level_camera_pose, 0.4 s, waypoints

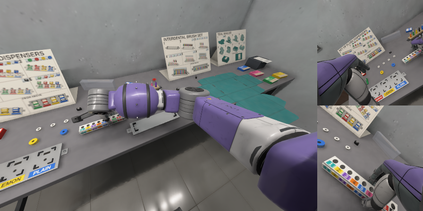R -245 415 322, 0 100 0, -52 0 86, 31, tips 15 22 124, 21 68 126, 4 67 125, -13 65 122. L -439 119 6, 0 100 0, 43 0 -90, 96, tips 15 12 123, 21 -106 124, 4 -106 125, -13 -107 122. Base. Head -25 45. Camera 441, 0 70 71, 100 0 0
R439604330500600500448500586031t500500500i500500500m500500500r500500500 L390530252500600500543500410096t500500500i500500500m500500500r500500500 B500500500 E500500

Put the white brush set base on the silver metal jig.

R456596330500600500447500585016t501518496i500489497m500496499r500497500 L390530251 E505499
